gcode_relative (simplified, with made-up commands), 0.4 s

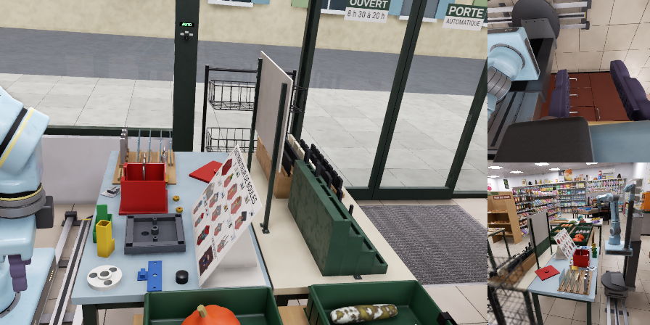R 282 -333 1215, -4 1 -100, 15 -99 -2, 44. Base. Camera 467 -873 1625, 20 89 -42, 98 -18 9

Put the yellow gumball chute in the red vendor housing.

G91 G1 X66.2 Y57.2 Z-36.7 A0.3 B2.0 C7.8 S44.0
